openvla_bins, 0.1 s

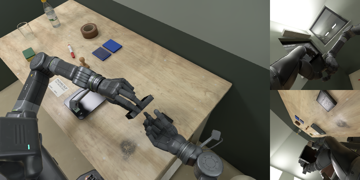R 51 82 605, -66 -75 -4, -30 21 93, 57, tips 17 -4 125, 21 95 125, 5 43 114, -11 45 115, -20 38 94. L -1 59 593, 81 57 14, -30 19 94, 58, tips 15 -7 125, 24 -80 125, 6 -80 125, -10 -43 56, -22 -42 51. Camera 799, -11 -58 -81

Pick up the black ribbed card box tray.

128 128 128 128 128 128 151 128 128 128 128 128 128 128 128 128 128 128 128 128 128 128 129 128 128 128 128 129 116 128 128 128 128 128 128 128 128 128 128 128 128 128 128 128
